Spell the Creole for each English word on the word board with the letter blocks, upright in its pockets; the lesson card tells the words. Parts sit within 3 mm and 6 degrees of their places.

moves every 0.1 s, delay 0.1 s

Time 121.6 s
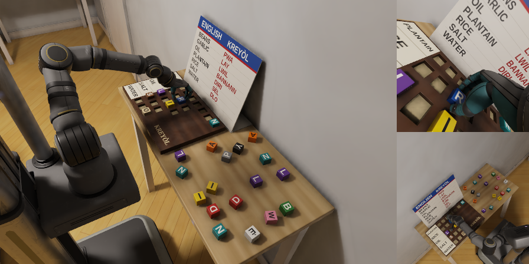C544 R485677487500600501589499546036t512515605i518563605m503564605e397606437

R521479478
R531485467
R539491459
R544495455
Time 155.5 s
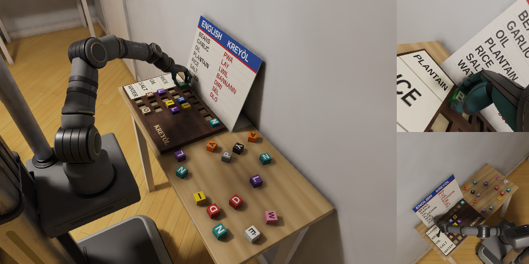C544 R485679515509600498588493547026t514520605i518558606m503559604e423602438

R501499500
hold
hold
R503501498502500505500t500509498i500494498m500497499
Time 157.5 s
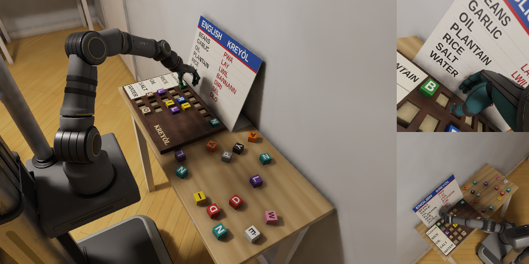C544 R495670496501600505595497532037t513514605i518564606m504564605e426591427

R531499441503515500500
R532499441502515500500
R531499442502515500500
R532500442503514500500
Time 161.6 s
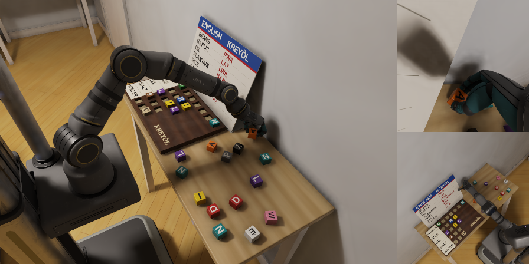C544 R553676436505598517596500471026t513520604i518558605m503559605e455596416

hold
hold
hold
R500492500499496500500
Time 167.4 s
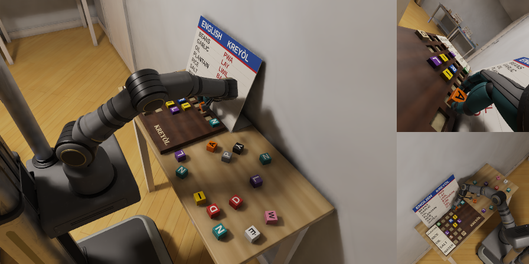C544 R508671469494598521453479585026t512520604i518557605m503558605e470601393

R497506507
R499512503
R500511500
R500506499
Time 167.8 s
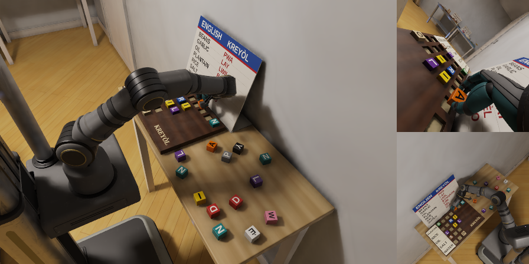C544 R507673471493598521454478586026t512520604i518557605m503558605e471602394

R500502500
hold
hold
hold
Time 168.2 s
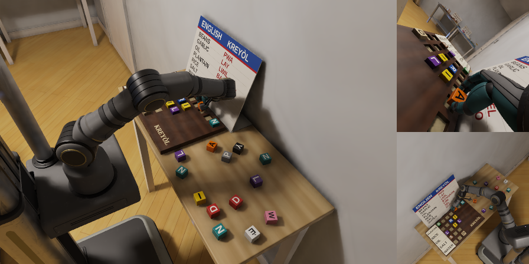C544 R507675471493598521454478586026t512520604i518557605m503558605e471602394

R500504499500501500500
R500507500
R500508499
R499504498
R499502497
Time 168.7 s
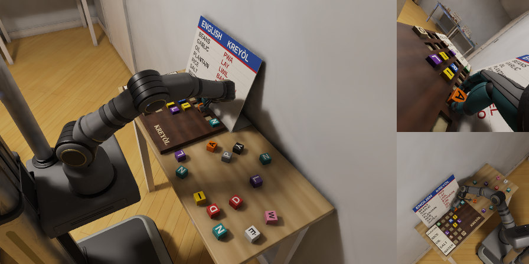C544 R507677471493598521454478586026t512520604i518557605m503558605e472603393

R499501497499500500500
R500502499496500501500
R501503501492500502500
R502505504487501504500
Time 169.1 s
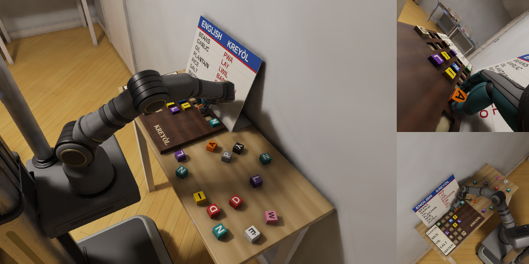C544 R506677471493598519454479587025t512520604i518558605m503558605e472603394

R502506506483501505500
R501504504486500504500t502511498m500495498
R501502502
hold
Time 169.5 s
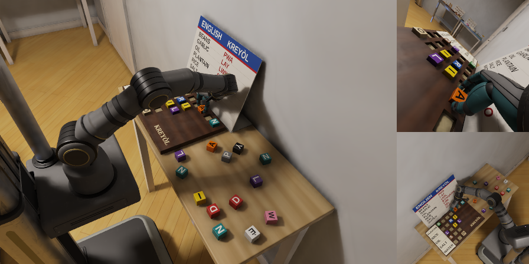C544 R507679472487599501456493589026t513520604i518558605m503558605e472606402

hold
hold
R500501501496500502500t501506499i500496499m500498499
R501503502492500503500t499500500i500499500m500500501
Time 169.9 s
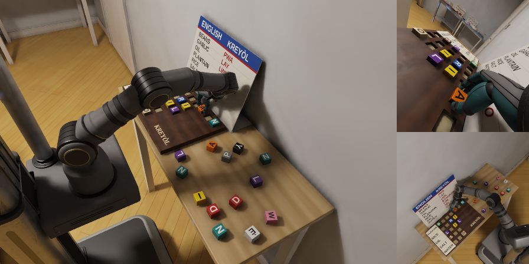C544 R507679472487599500455494589026t513520605i518558605m503558605e472606402

R501503503t500499500i500501500m500501500
R501501501496500501500t500499500i500502500m500502500
Rt500498500i500503500m500503500
Rt500498500i500503500m500504500
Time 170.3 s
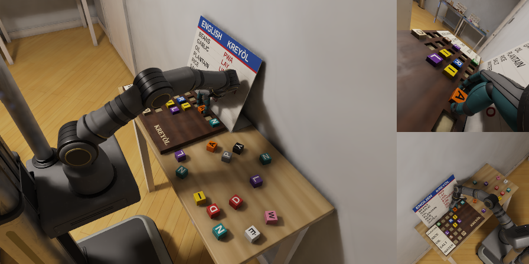C544 R507680472484598493456499590030t512517605i518560606m503560605e473609406

Rt500496500i500504500m500505500
Rm500506501
R500495500m500505501
R500489499m500504501
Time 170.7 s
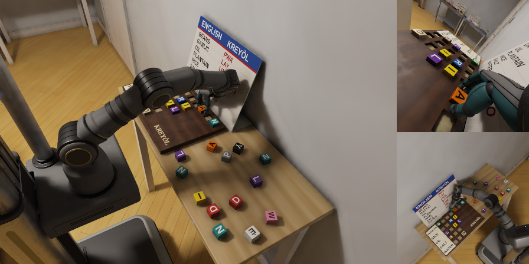C544 R507680472484598493456500590038t512514605i518564606m503565605e472609406

R499482495m500501500
R497478489t500501500m500498500
R492479476501500499500
R487484463502499497500
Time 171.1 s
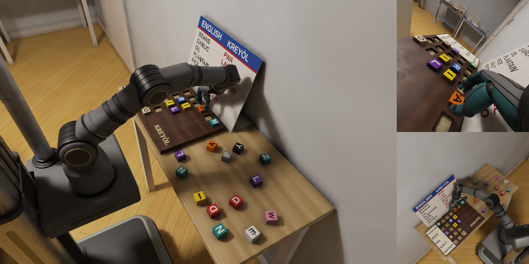C544 R506673469485599493456499590037t512514605i518564606m503565605e470603403

R483489452502499496500
R481493446502499496500
R480496443501499497500i499500500
R480498441501499497500
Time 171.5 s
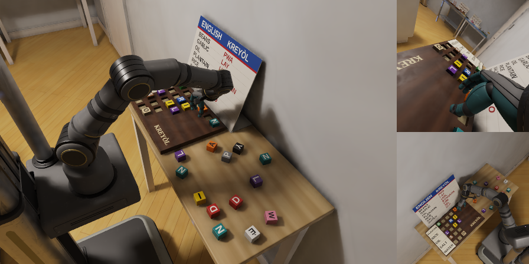C544 R499670451490599496455499589037t512515605i518564606m503564605e460590391

R480500441501498497500
R480501441501498497500
R480503442501498497500
R481505444501499497500
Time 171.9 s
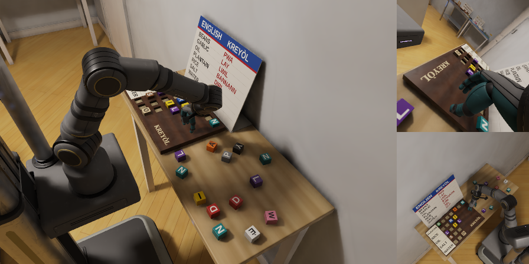C544 R492670429495600497453500588037t512515605i517564606m503564605e448582384

R484511451502499497500
R487516460502499497500
R491518473501499498500
R495516485500499498500
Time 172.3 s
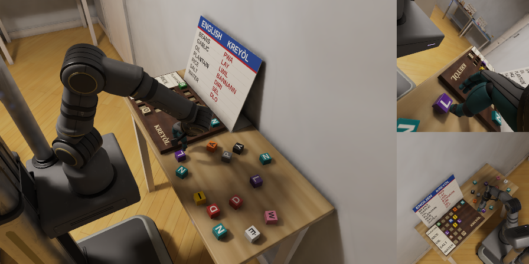C544 R486675414499600500452500588037t512515605i517564606m503564605e442580381

R499511494
R500506498
R501502500
hold
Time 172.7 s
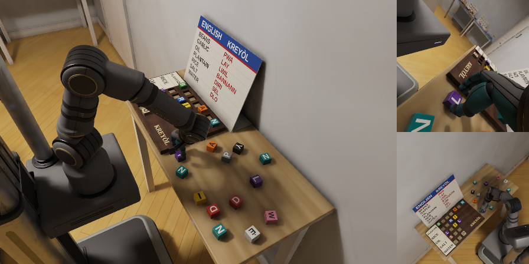C544 R486678413500600500452500588037t512515605i517564606m503564605e443581381

hold
hold
R501508500t500503500i500496500m500497500
R501515500t500506500i500494500m500495500
R501514500i500494500m500495500
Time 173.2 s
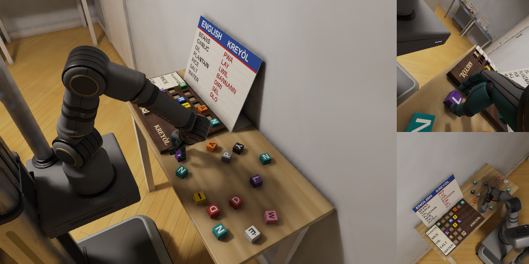C544 R486680413500600500452500588034t512516605i517562606m503562605e444581381

Rt500505500i500494500m500495500
R500502500t500500499i500499500m500495500
R500500500t501504499i500497499m500499499
R501499500t501509498i500494498m500499499
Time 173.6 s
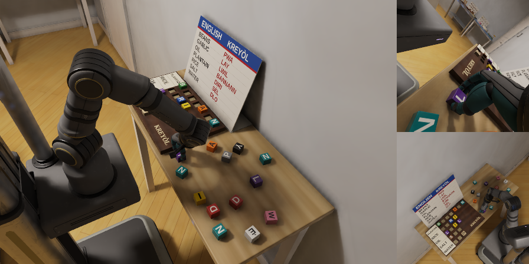C544 R486683413500600500452500588027t512518604i517558606m503558606e446582380

R501495500t501514497i500492498m500498499
R501487500t501513497
R500480500
R500476500t501511498
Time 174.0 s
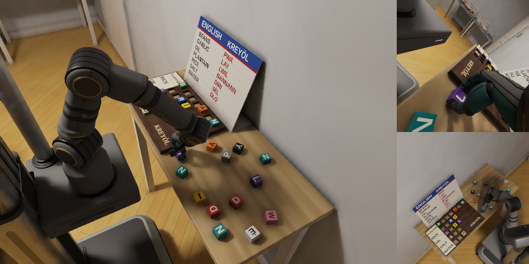C544 R486679413500600500452500588026t513520604i518558605m503559605e444581381

R500477500
R501485500
hold
hold
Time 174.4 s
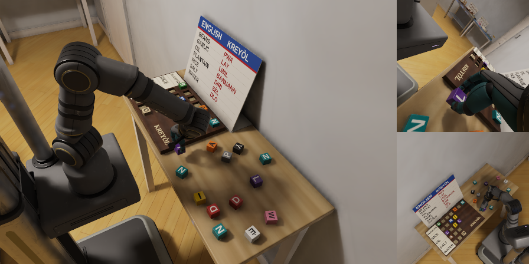C544 R486673413500600500452501588026t512520604i518558605m503559605e440579382

R500500500
hold
R500499500
R500495502500504500500
R500491505499509500500
R500489509497515500500
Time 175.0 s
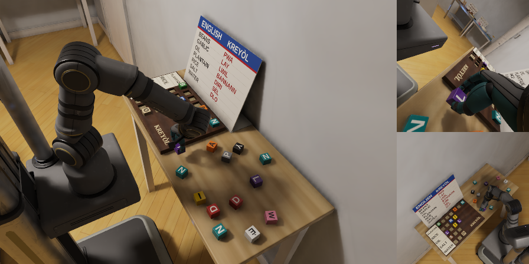C544 R486672413500600500453500588026t512520604i518558605m503559605e439579382

R500491513496519500500
R500493515496522501500
R499495516496523501500
R499496517496523501500
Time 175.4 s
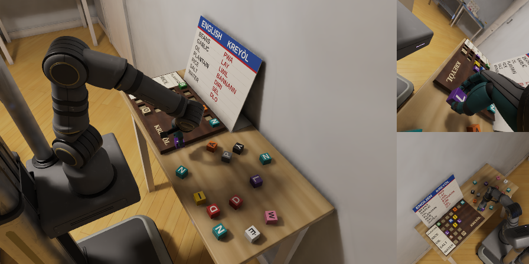C544 R486669418499600495477505597026t512520604i518558605m503559605e431577386

R500497517496522502500
R500497517496522502500
R500498517496522502500
R499499517496522502500
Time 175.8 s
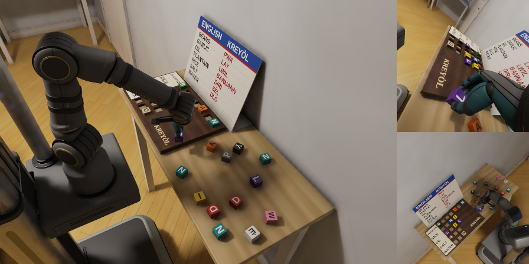C544 R485668424494599490505510599026t512520604i518558605m503559605e425576389

R500499517496522503500
R500499517496522503500
R500499517496522504500
R499500517496522504500
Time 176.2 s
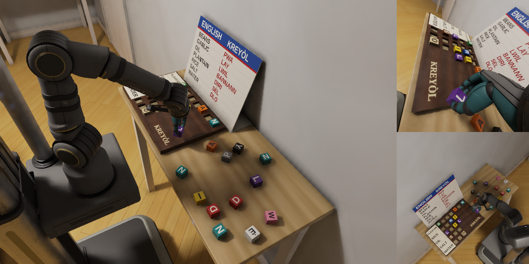C544 R485667430487598487532516593026t512520604i518558605m503559605e422576390

R500500516496522504500
R499500516496522503500
R499500516497522503500
R498500517497522503500
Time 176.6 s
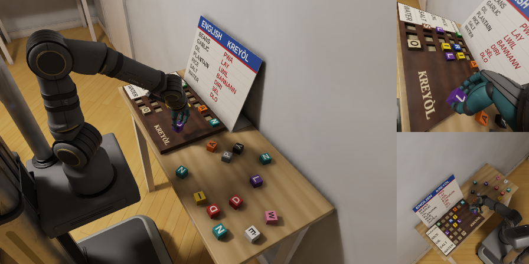C544 R484667436479597487555523580026t513520604i518558605m503559605e421576391

R498500516497522503500
R498499516497522503500
R497499515498522503500
R497500516498522503500
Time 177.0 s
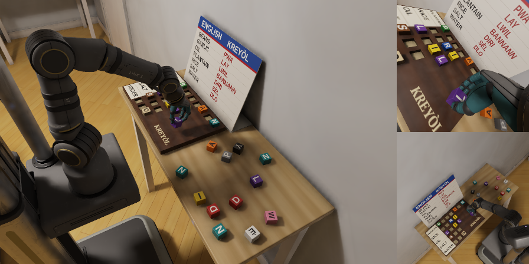C544 R483667442472595490574528561026t513520604i518558605m503559605e422576392

R496500516498522503500
R496500515498522503500
R495500515498522503500
R494500515497522502500
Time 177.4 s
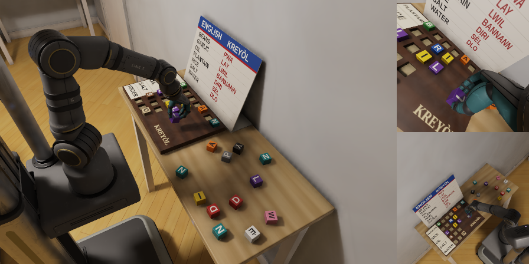C544 R481667448466594496587533538026t513520604i518558605m503559605e425576392

R494500514497522502500
R493500514497522501500m500496499
R493500514497522501500e519503501
R493500514497522501500
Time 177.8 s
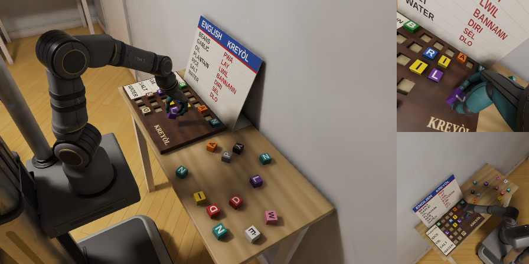C544 R479667454464593502593536512026t513520604i518558605m503559605e431577392

R493499513497523501500
R491499513496522501500
R491500513495522501500
R491500513495522500500
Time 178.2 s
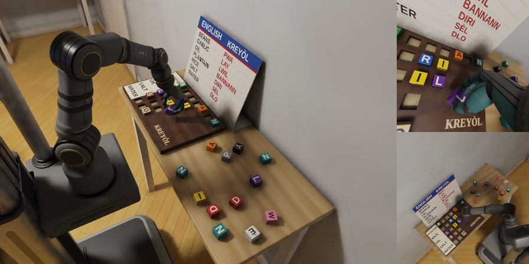C544 R476667459464593507592537484026t513520604i518558605m503559605e438579395

R490500513495522500500
R490500513495522500500
R490500513494522500500
R490500513493522500500
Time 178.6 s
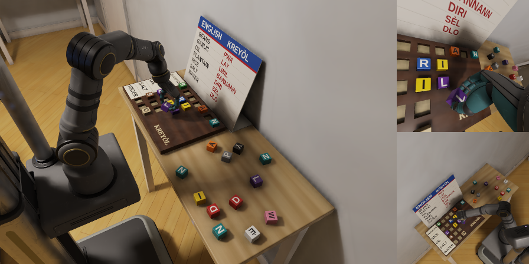C544 R472667464467594511583535457026t513520604i518558605m503559605e444582400

R490500513492521500500
R490501512492521500500
R490502513492521500500
R490503513491521500500
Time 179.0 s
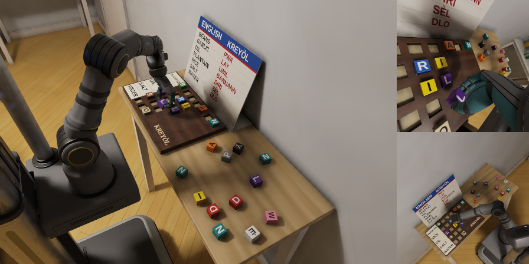C544 R468668469470595510568529433026t513520604i518558605m503559605e449587409

R490504513491521500500
R490506512492518501500
R491509511494515501500
R494513508496509501500e508516515
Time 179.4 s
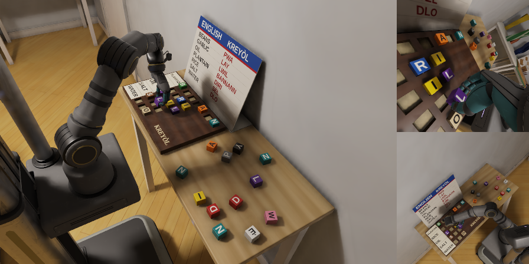C544 R465670473471596507549521415026t513520604i518558605m503558605e452594418

R497515504
R499512501
hold
R500502499
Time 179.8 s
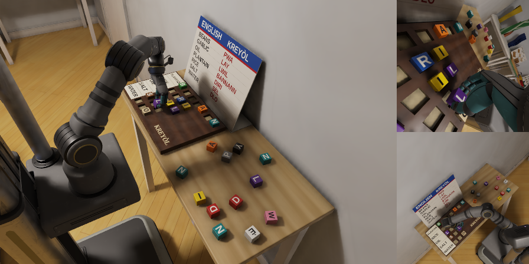C544 R463674475471596507544519412026t513520604i518558605m503558605e453598421

hold
R501500499500501500500
hold
hold
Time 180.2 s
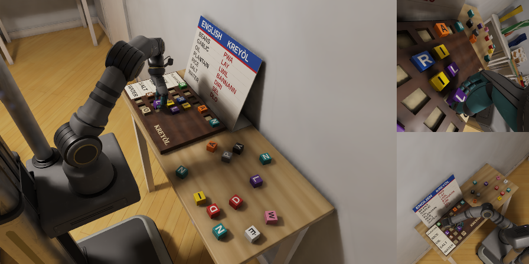C544 R463675475471596507543519412026t513520604i518558605m503558605e453598421

R500499499
R501499498500501500500
R501502498
R501506498
R501507499
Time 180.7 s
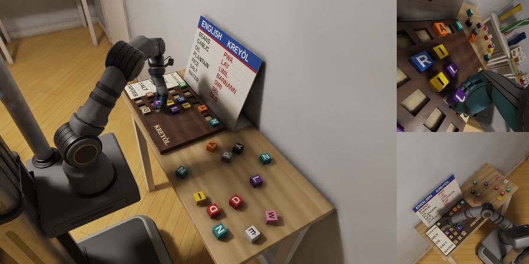C544 R463675475471596507542519411026t513520604i518558605m503558605e454598421

R502505499
R503502499
R504501498500500499500
R502501499500500496500
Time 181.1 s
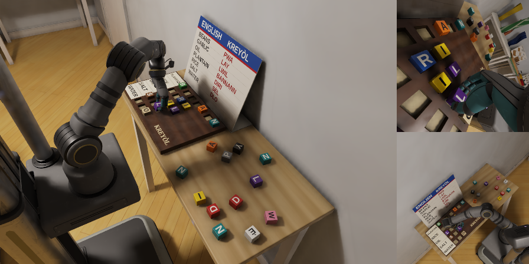C544 R464677475471596507542519411026t512520604i518558605m503558605e454598421

R499502500498500493500
R496504501496500487500
R494505501495500483500
R496504501496500486500
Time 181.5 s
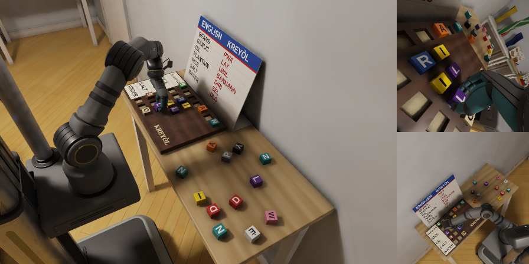C544 R463678475482598504544511411026t512519605i518557605m503558605e451598424

R498501500
hold
hold
R499501500499500496500t502509499i500495499m500497499
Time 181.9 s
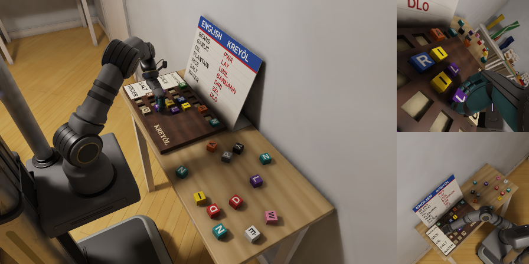C544 R463679475492600501545505411026t512519605i518557605m503558605e449598426

R498503500498500492500t501503500i500498500m500499500
R497503500498500492500t500499500i500501500m500501500
Ri500501500m500502500
Rt500498500i500502500m500502500
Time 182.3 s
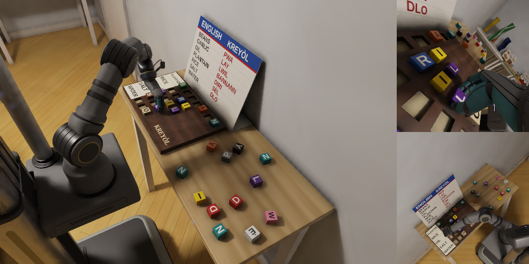C544 R462680475499600499545499411028t512518605i518558606m503559605e448599427

R501500500t500498500i500502500m500503500
Rt500496500i500505500m500504500
R501499500t500497500
R501494499t500499500
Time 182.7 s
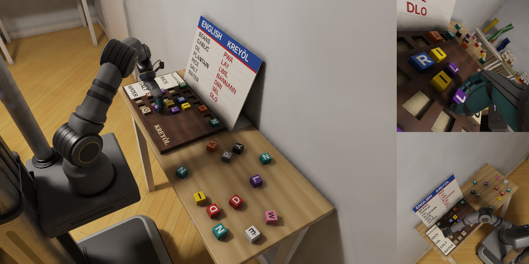C544 R462680475500600499545499411035t512515605i518562606m503563605e448599428

R501488498
R504481495500499500500
R509477490501496501500
R520480480503491502500e501478471
